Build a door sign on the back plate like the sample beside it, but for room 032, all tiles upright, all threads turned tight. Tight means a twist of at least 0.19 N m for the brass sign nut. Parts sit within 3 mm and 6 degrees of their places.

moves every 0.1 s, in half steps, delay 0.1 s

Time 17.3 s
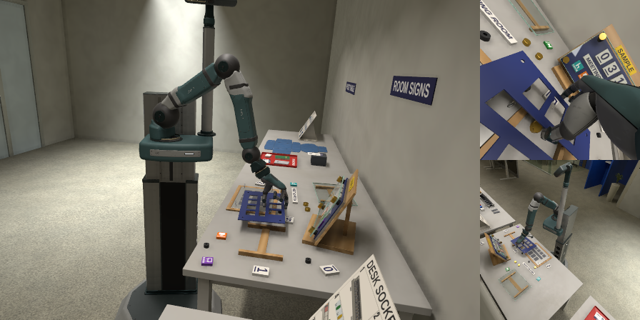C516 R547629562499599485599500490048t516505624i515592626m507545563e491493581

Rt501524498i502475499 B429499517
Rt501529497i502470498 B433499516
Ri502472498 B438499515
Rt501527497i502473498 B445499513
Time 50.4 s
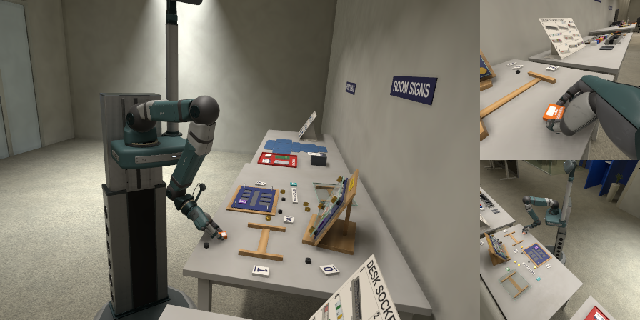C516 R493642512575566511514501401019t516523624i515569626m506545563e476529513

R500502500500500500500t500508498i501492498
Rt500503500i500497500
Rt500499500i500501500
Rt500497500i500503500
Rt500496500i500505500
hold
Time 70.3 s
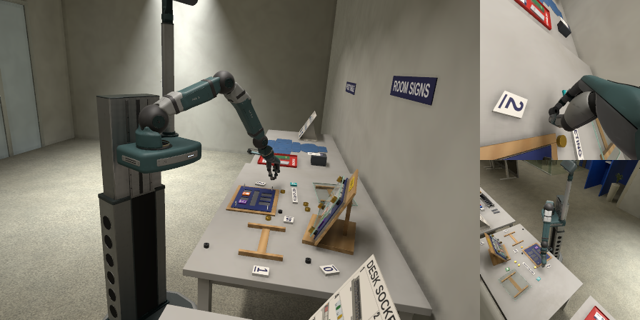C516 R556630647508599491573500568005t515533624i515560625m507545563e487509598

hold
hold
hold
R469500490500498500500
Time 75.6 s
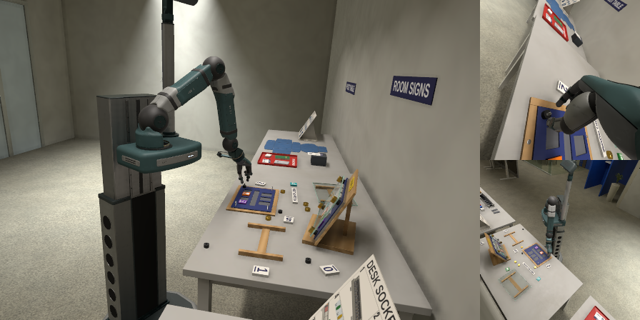C516 R517632635509599492566500575016t515525624i516569625m506543574e476495599

R527494446502518502500
R538492418504526503500
R542490400504532503500
R541490390503534505500
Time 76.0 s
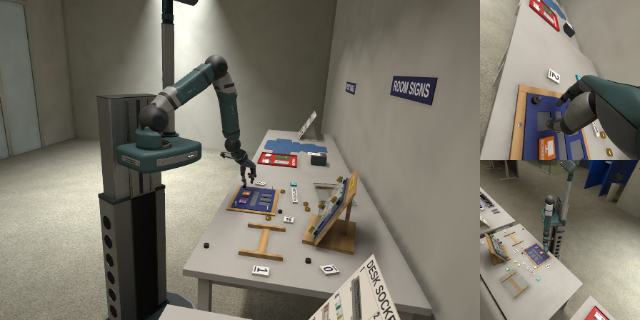C516 R524631621506600493578500563017t515524624i516570625m506543574e480493591

R538490385501534504500
R534490384502532502500
R532490384502532502500
R529490381500530502500
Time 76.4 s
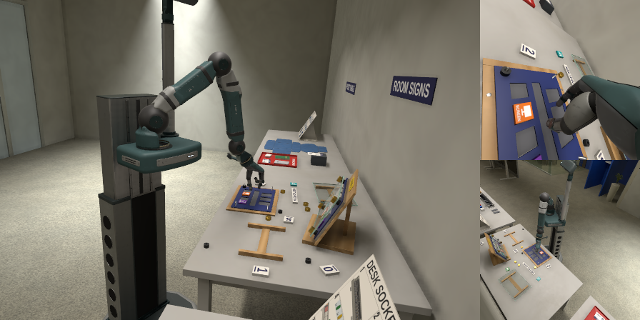C516 R530629599502600494590501543017t515524624i516570625m506543574e484490578

R527490381498530502500
R527490381498526502500
R530492384497526504500
R536492385498526502500
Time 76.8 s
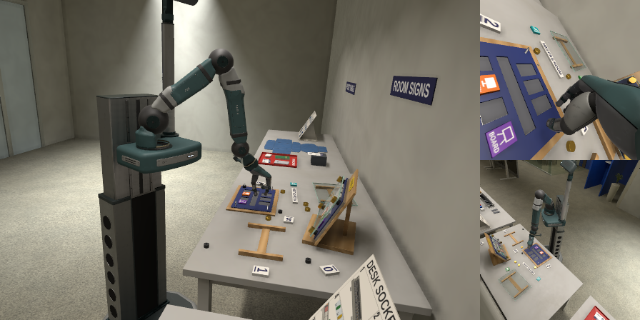C516 R536627576499600493597503525017t515524624i516570625m506543574e485488565

R540494386498528500500
R543496384500528498500
R542498386500528498500
R542498386500528498500
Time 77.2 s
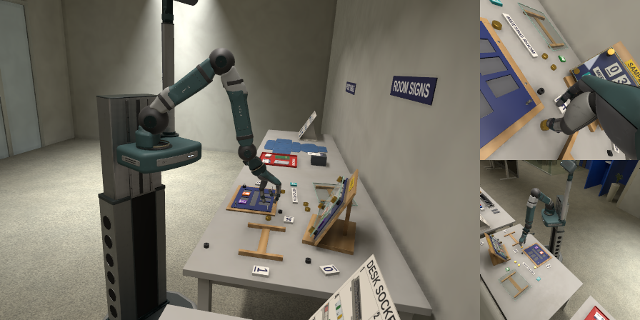C516 R544626554498600494600503505017t515524624i516570625m506543574e487489553

R538498385500528498500
R535498382501528496500
R530500384501528496500
R528502383501526496500
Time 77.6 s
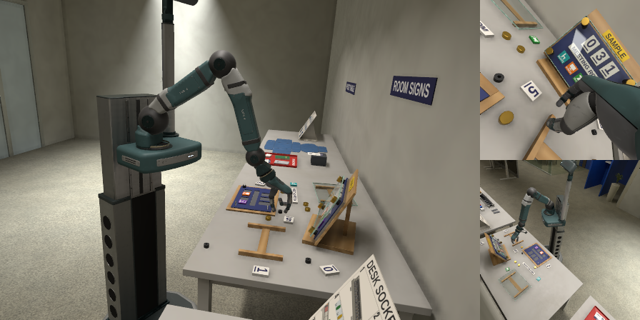C516 R552626531498600496599501485017t515524624i516570625m506543574e488492541

R527502383501526496500
R523504382501526496500
R521506382501526496500
R523512382501524496500
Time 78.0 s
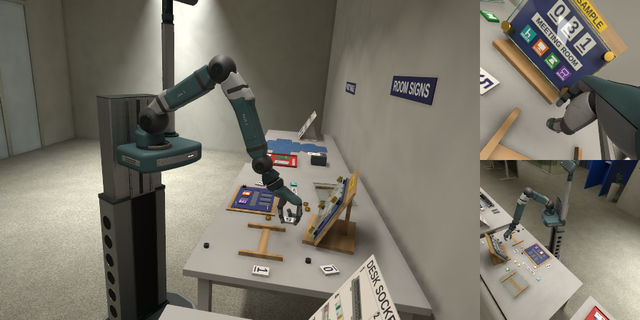C516 R557627508500600497595499468017t515524624i516570625m506543574e488497530

R526516385500522498500
R531524390502520498500
R538528397502516500500
R540532420502512500500
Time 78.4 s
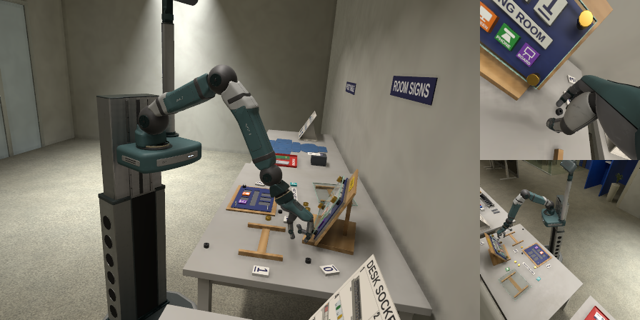C516 R564631486500600499589499455017t515524624i516570625m506543574e490507520

R537528444
R524518472500502500500
hold
hold
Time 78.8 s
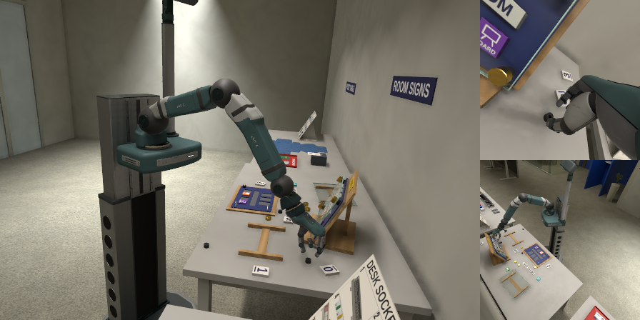C516 R569635479500600500588500452017t515524624i516570625m506543574e493515516

hold
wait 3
R500500502
hold
hold
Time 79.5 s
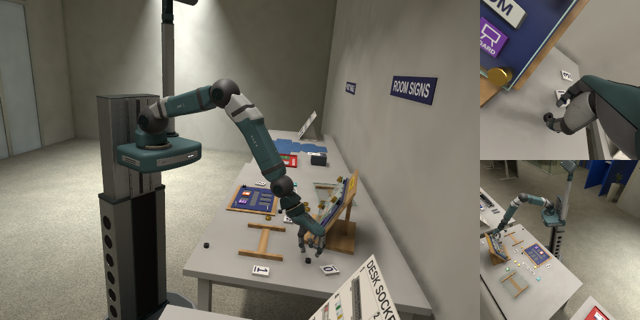C516 R569635479500600500588500452017t515524624i516570625m506543574e493514517

hold
R496514497
R494528497500502500500
R494534497
R498528500
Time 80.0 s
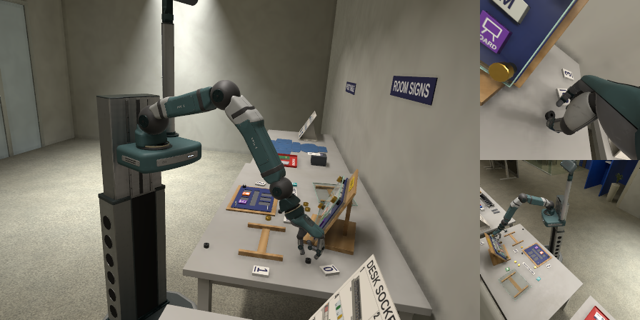C516 R568639479500600500587500452017t515524624i516570625m506543574e493518516

R500518500500500500500
hold
hold
Ri499501500
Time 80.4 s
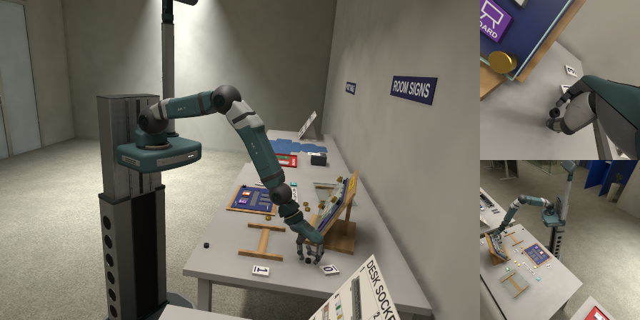C516 R568642479500600500587500451017t515524624i516569625m506543574e494519515

Rt500505500i499496500
hold
Rt500505500i500495500
Rt500504500i501495500
Rt500504500i501495500
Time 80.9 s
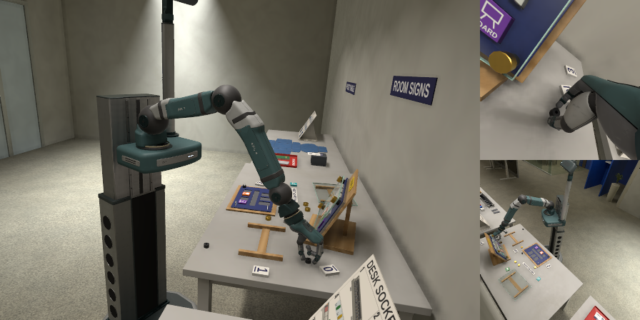C516 R568642479500600500587500451009t515530624i515565626m506543574e494519515

Rt500504500i501495500
Rt499504500i500494500
Rt500501499i500498499
Rt500504498i500495498m500500499
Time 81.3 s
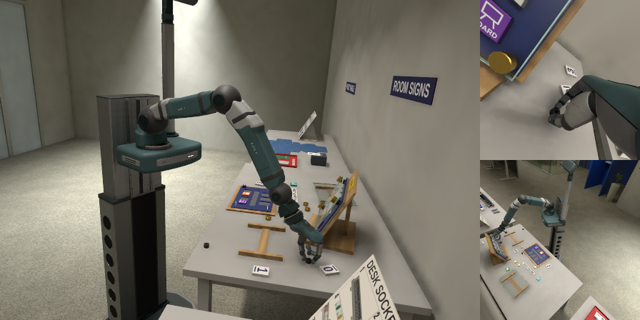C516 R568641479500600500587500451005t515532625i515562626m506543574e494519515

R498502500t501509497i501491497m500500497
R498498502t501511497i501490497
R489482514500498500500m500500497
R480464531498496500500m500500497
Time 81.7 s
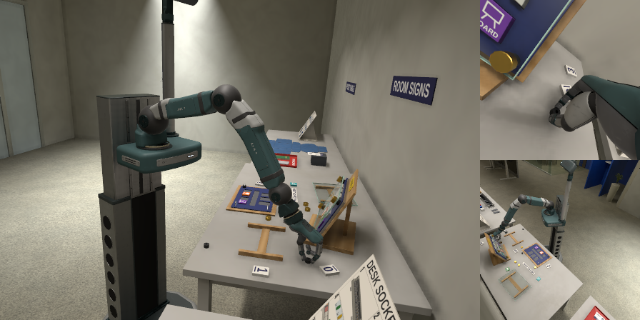C516 R567641480500600500588500452004t515533624i515561625m506544571e493518516

R466458561498490500500m500500497
R455464585498486500500m500500497
R454472603500484502500
R459480608500484502500m500500497
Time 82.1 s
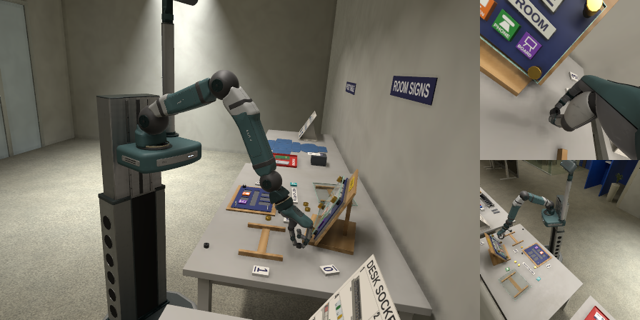C516 R559633495500600498591499459004t515533624i515561625m507544568e491505523

R464486611502482502500
R468490614502480502500m500500497
R470492614500480502500
R470494616500480500500m500501497
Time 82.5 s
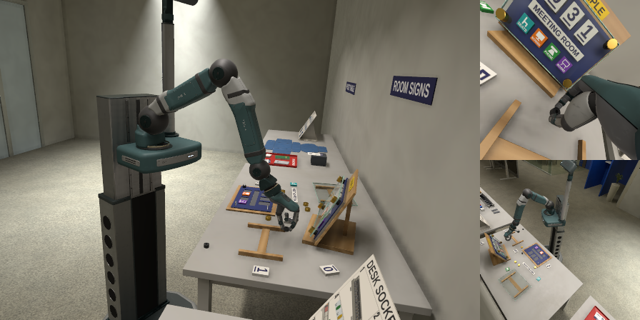C516 R552631517500600498596500472004t515533624i515561625m507544565e490497533

R472496617501478496500
R475496617501478494500
R479500618503478496500
R483502619502476500500
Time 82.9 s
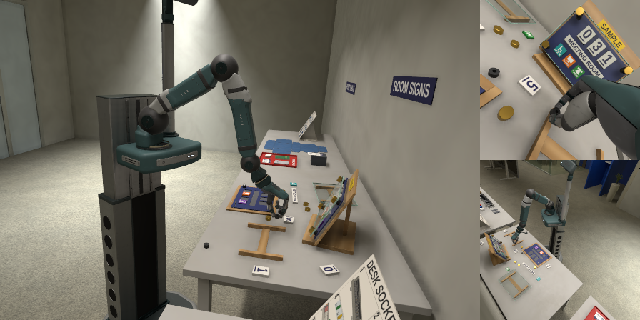C516 R547630540503600498599497487005t515533624i515561625m507545563e490494545

R485504619502476502500
R484504615503476505500
R485504599503480505500
R487504577501484504500
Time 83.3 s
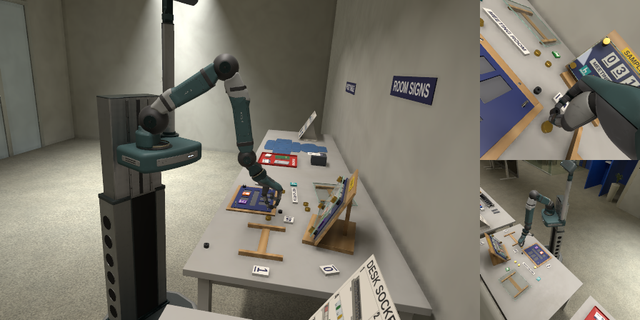C516 R544631562501600500600499503005t515533624i515561625m507545563e490493557

R493502546502490502500
hold
R499500504
hold
